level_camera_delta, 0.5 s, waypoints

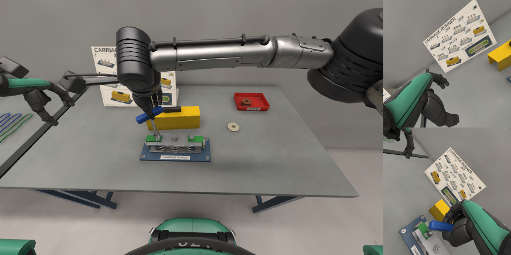R -134 274 294, 0 100 1, -35 -1 94, 15, tips 9 31 124, 21 58 123, 4 64 125, -12 69 123, -27 68 110. L -409 271 297, 0 100 0, 14 0 -99, 72, tips 15 -3 124, 24 -90 125, 6 -90 125, -10 -40 66, -22 -39 59. Base. Camera 1288, 0 76 65, 100 0 0

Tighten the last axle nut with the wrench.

R501500500499514500485t516530488i500498500m500496498r500491497l498494499 L500500500500500500499t500500500i500500500m500500500r500500500l500500499 B500500500
